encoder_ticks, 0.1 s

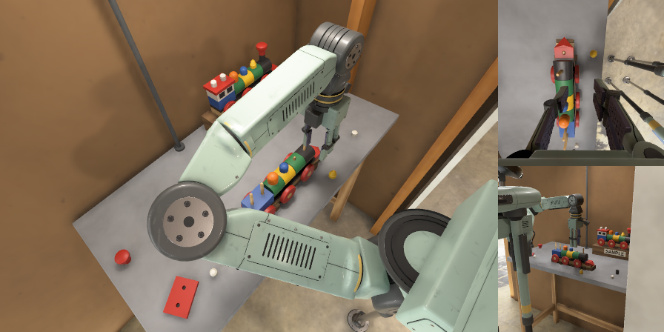R joints -42 114 61 126 54 97 -2, 502 -160 169, 0 0 -100, -100 -1 0, 43. Torso joints 613. Base. Camera 303 227 667, 46 -38 -81, -72 -69 -9
1567,3340,2747,3481,2665,3153,2022,43,613,0,0,2048

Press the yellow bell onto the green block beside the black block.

1634,3317,2761,3498,2687,3147,1948,43,613,0,0,2048
